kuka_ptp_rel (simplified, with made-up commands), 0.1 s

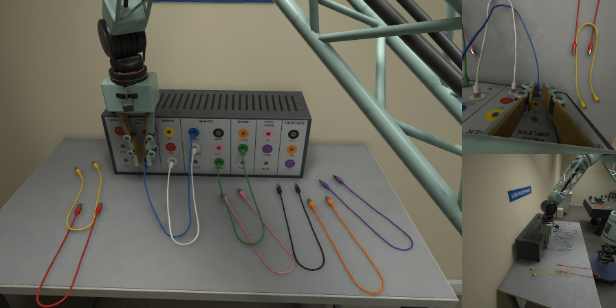R joints -36 55 84 -1 39 37, 775 527 89, 4 1 -100, 0 100 1, 22. Torso joints 236. Base. Camera -8 254 619, 84 2 -55, 3 -100 0

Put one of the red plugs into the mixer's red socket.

PTP_REL {A1 -1.41, A2 0.06, A3 0.52, A4 -0.59, A5 -0.58, A6 0.60}
